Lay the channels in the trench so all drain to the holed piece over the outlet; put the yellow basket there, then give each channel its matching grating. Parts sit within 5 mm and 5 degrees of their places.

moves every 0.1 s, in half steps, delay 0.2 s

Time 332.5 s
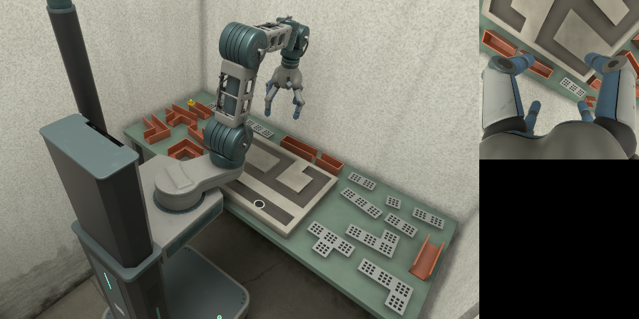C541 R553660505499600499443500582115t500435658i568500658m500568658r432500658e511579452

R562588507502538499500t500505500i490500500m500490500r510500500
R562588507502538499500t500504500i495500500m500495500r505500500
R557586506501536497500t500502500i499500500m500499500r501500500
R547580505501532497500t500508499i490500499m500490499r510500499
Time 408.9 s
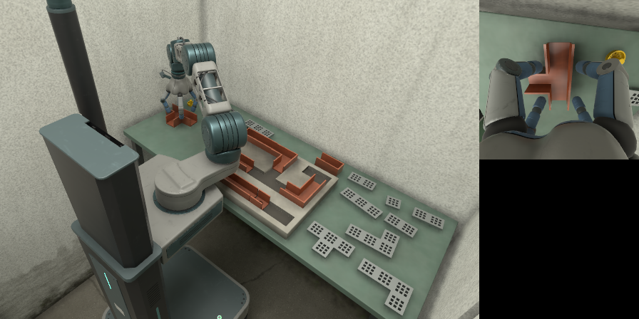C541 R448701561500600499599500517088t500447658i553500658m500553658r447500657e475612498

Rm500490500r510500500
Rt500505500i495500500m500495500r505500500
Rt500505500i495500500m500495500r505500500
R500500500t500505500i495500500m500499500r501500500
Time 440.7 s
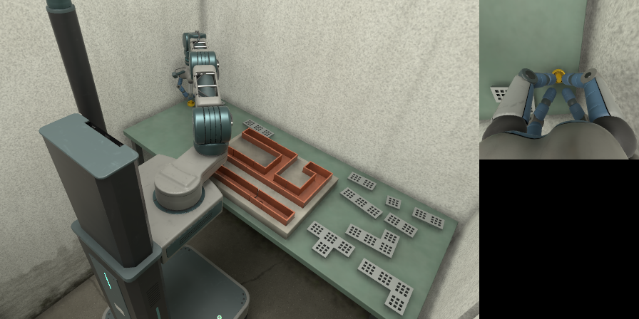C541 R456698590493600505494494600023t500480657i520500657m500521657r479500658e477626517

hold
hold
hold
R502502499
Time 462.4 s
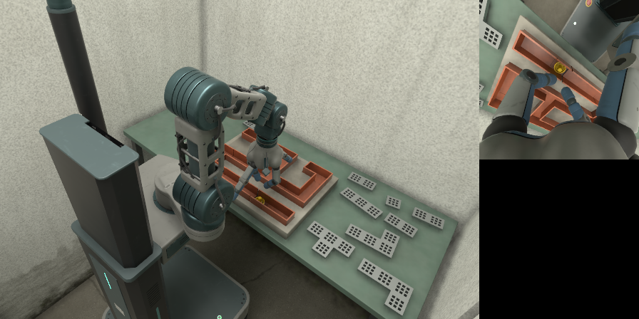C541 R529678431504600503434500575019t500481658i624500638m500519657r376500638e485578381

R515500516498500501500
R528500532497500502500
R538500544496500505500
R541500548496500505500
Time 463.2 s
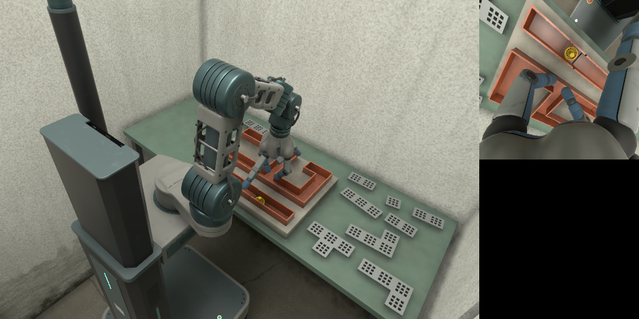C541 R539678441500600500434500575019t500481658i624500638m500519657r376500638e498578394

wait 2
Rm500501500
Rt500490504i496500504m500511504r504500504
Rt500465507i487500510m500535507r513500510
Rt500446504i477500516m500558504r523500516
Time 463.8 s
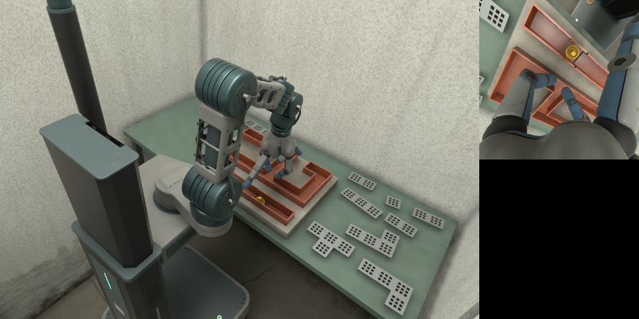C541 R539678442500600500434500575021t500480658i624500639m500519658r376500638e498578394

Rt500445497i475500515m500561496r525500515
Rt500460493i481500510m500543493r519500510
Rt500479494
Rm500509497
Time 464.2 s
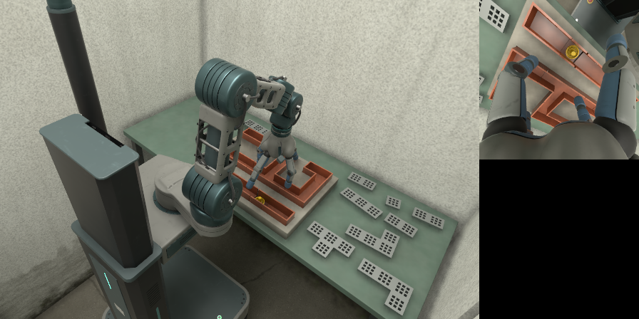C541 R539678442500600500434500575140t500420662i600500655m500579662r400500654e498578394

hold
Rt500505500i494500500m500496499r507500500
Rt500512500i488500500m500489500r513500500
R503498498t500512500i489500500m500489500r512500500
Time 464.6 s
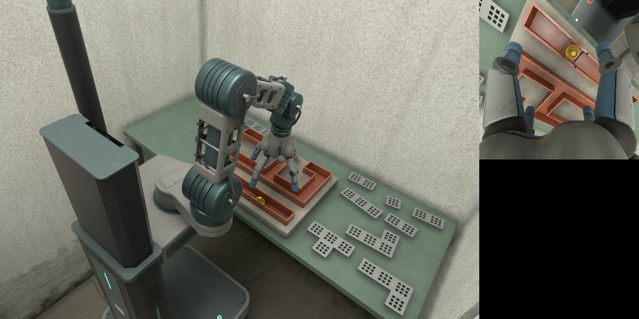C541 R539678442500600500434500575161t500407658i593500658m500593658r407500657e498578394

R516498487500506500500t500511500i489500500m500489500r512500500
R532500472500514500500t500511500i489500500m500490500r512500500
R550500453500524500500t500511500i490500500m500490500r512500500
R567500437500530500500t500511500i490500500m500490500r511500500
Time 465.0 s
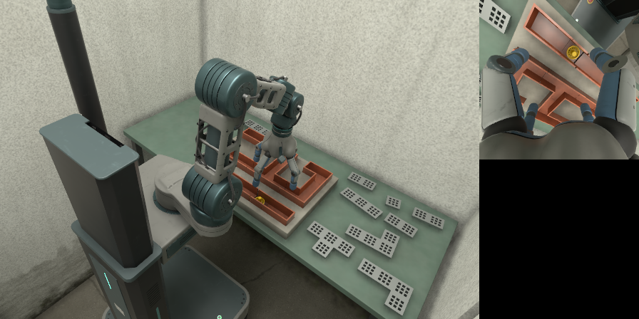C541 R541678440500600500436500577138t500422658i579500658m500579658r422500658e499578394

R577500428500532500500t500511500i490500500m500490500r511500500
R581504426499532498500t500511500i490500500m500490500r512500500
R582518425499532498500t500511500i490500500m500490500r512500500
R582536425499532498500t500504500i489500500m500489500r505500500
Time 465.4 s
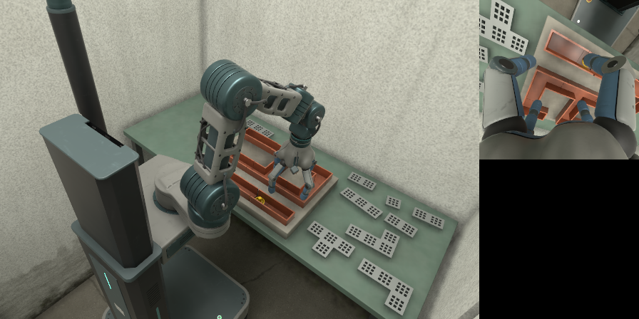C541 R556678427499600500454499589112t500437658i567500658m500567658r436500658e503579393

R582556425499532498500t500504500i491500500m500491500r505500500
R579572427499532498500t500504499i497500499m500497499r505500499e574538492
R572578434499530498500t500503500i497500500m500497500r503500500
R558574443499528498500t500504499i493500499m500493499r506500499
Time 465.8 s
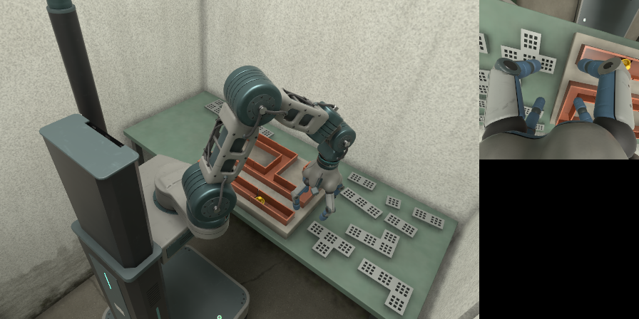C541 R573687411499600500476500597092t500445658i555500658m500556658r445500658e518585392

R541556464499520498500t500499500i498500500m500498500r499500500
R522534483t500499500r499500500
R507514496499504496500i502500500
hold
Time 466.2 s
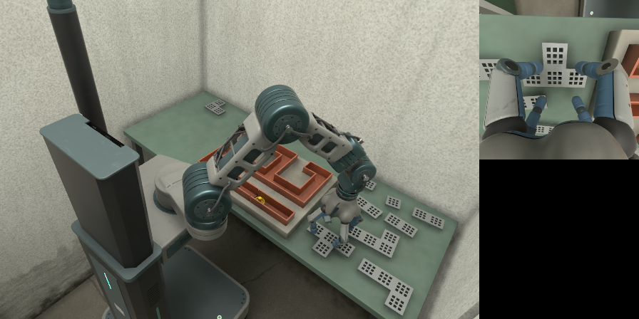C541 R584701400499600500493500600086t500447657i552500657m500552657r448500657e529592391

R498500501
hold
hold
R500502500
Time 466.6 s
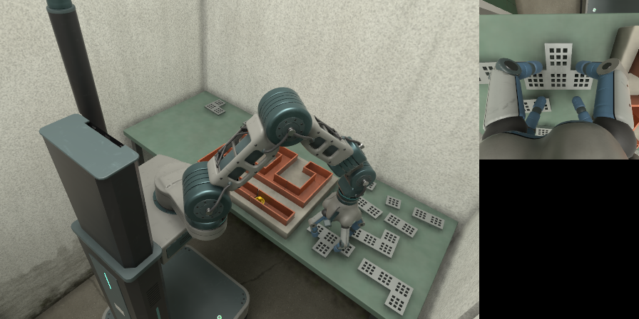C541 R585702400500600500495500600088t500447657i553500657m500553658r447500657e529592391

R501506502
R501514502
R500522500
R499524498
R500522500
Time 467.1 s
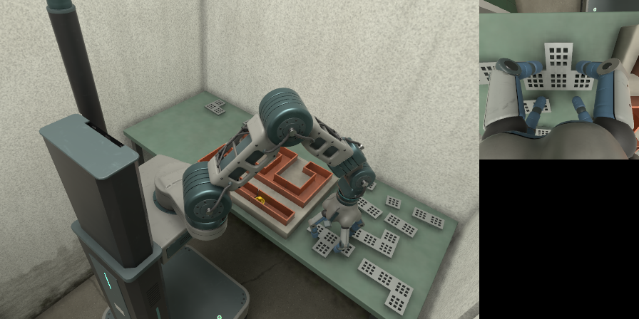C541 R585704400501600500495500600088t500447657i553500657m500553658r447500657e530593391

R500514500
R500508500t500505500i495500500m500495500r505500500
hold
Rt500505500i495500500m500495500r505500500
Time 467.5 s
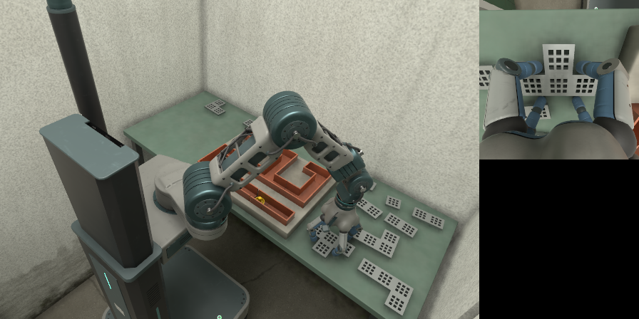C541 R585708400500600500495500600087t500447657i553500657m500553658r447500657e532594391

Rt500505500i495500500m500495500r505500500
Rt500505500i495500500m500495500r505500500
Rt500502499i496500499m500495499
Rt500509497i485500496m500485496r514500496
Rt500517495i474500492m500474492r526500492
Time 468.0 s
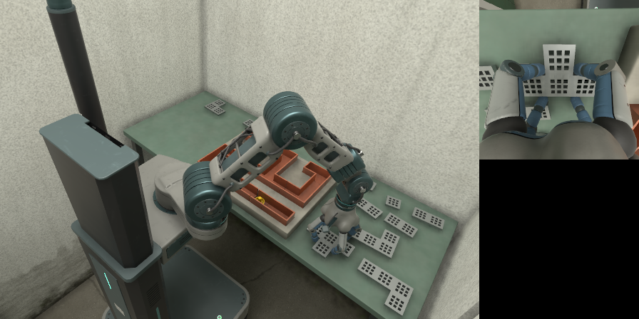C541 R585708400500600500495500600073t500454657i547500658m500546658r454500657e532594391

R498498501t500520494i470500489m500472490r529500489
R498488501i470500490m500475491r527500490
R499472503500504500500t500517495i473500491m500478492r524500492
R494448509500516500500t500515496i475499492m500480493r522499493
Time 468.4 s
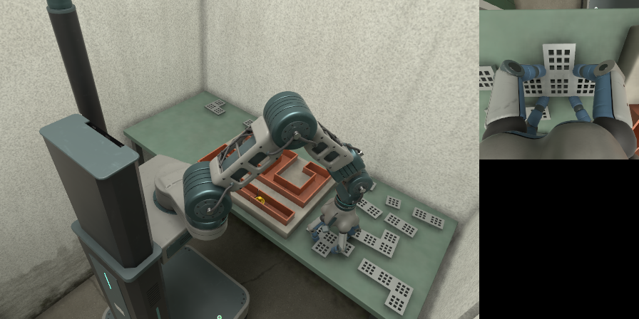C541 R585707400500600500495500600067t500456656i545500657m500542656r458500656e531594391

R486430519500532500500t500514496i476499493m500481494r521499494
R473430532500550500500i477499493r520499494
R467442541501564502500i477499493m500482494r520499494
R461466547499572503500t500514497i477499494m500482495r520499494
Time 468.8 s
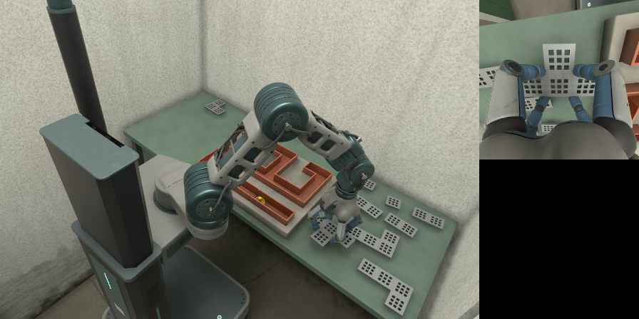C541 R582695404501600500517500599067t500456656i545500657m500542656r458500656e524587392

R461486550499572503500i478499494r520499494e475488514
R461498550501572502500i478498494m501482495r520498494e478492510
R460498548500574500500t500513497i478498494m501483495r519498495
R460500548500574500500i479498494m501484495r518498495
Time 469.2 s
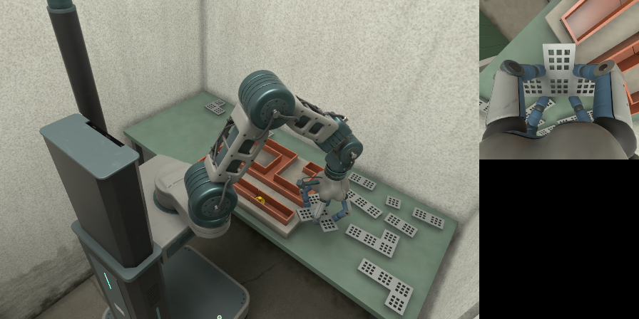C541 R574690414500600500564500577068t500456657i545500657m500542657r458500656e517584395

R461500550501574502500t500512497i480498494m501484496r518498495
R460498548503574501500i480498494m501485496r517498495
R460498548500574500500i480498495m501485496r517498495
R461500550500574500500i480497495m501485496r517497495
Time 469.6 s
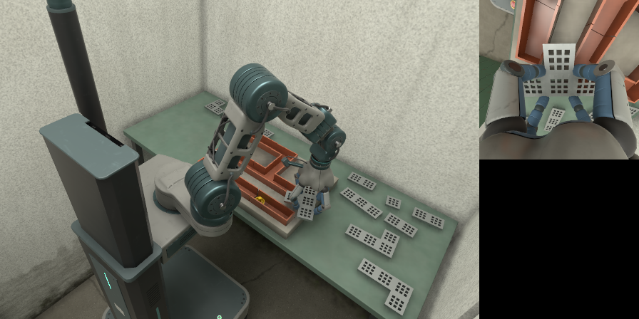C541 R565690424500600500595500532068t500456657i545500657m500542657r457500657e513582398

R461500550501574502500i480497494m501485496r517497495
R460498548501574502500i480497494m501485496r517497495
R461498550500574500500i480497494m501485496r517497495
R461500550500572500500i480497494m501485496r517497495
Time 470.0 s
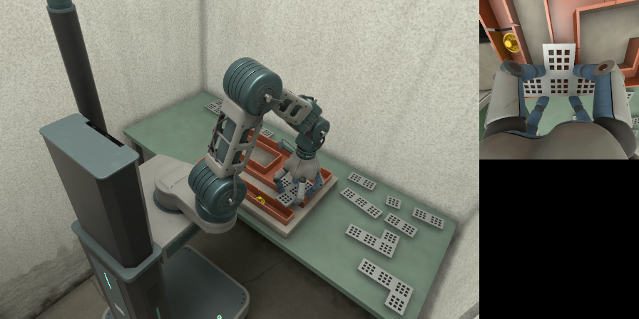C541 R556690434500600500598500478068t500456657i545500657m500542657r457500657e511580401

R460498548503572501500i480497494m501485496r517497495e489500509
R460498548503574501500i480497494m502485496r517497495e491502508
R460498548500574500500i480496494m502485496r517496495e494502513
R461498550500574500500i480496494m502485496r517496495
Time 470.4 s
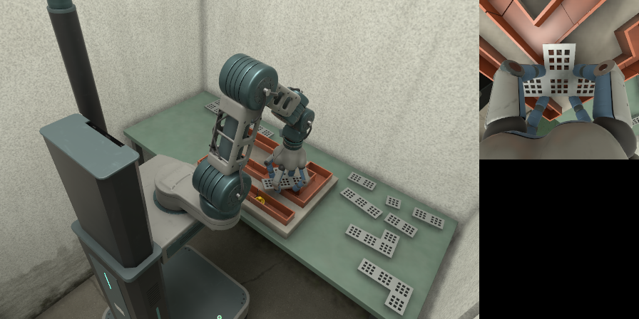C541 R548690445500600500572500431068t500456657i545500657m500542657r457500657e509580404

R461500550501574502500i480496494m502486496r517496495
R463500543503568501500i480496494m502486496r517496495
R471500536500560500500i480496494m502486496r517496495
R482500524500542500500i480496494m502486496r517496495
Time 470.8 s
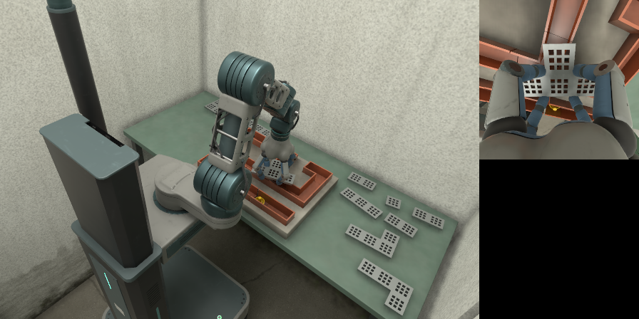C541 R540690455500600500528500404068t500456657i545500657m500542657r457500657e508580408

R490502514500522500500i480496494m502486496r517496495
R495502503503508501500i480496494m502486496r517496495
Ri480496494m502486496r517496495
R502498499500500500500i480496494m502486496r516496495
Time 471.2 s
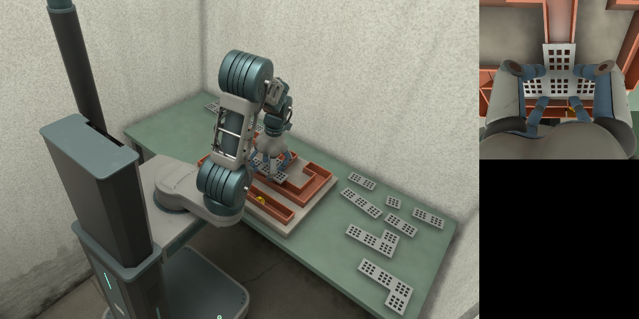C541 R537691458500600500507500400068t500456657i545500657m500542657r457500657e508580410

Ri480496494m502486496r516496495
Ri480496494m502486496r516496495
Ri480496494m502486496r517495495
Ri479495494m502486496r517495495
